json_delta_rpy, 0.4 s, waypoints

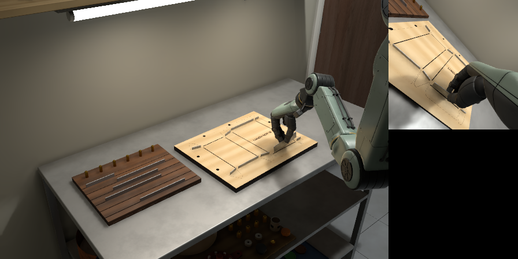R 512 -175 60, -6 -13 -99, 99 13 -7, 0, tips 20 48 149, 31 65 150, 8 64 150, -14 51 67. Camera -299 771 798, 71 -49 -50, -57 -82 -1

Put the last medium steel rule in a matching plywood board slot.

{"arm": {"position": {"x": 0.2, "y": -0.2, "z": -7.0}, "rotation": {"roll": -0.2, "pitch": 0.9, "yaw": -1.7}, "thumb": {"thumb_x": 0.9, "thumb_y": 9.5, "thumb_z": -3.9}, "index": {"index_x": -1.1, "index_y": -4.7, "index_z": -1.7}, "middle": {"middle_x": -0.8, "middle_y": -4.1, "middle_z": -2.3}, "ring": {"ring_x": 0.0, "ring_y": 0.0, "ring_z": -0.1}}}
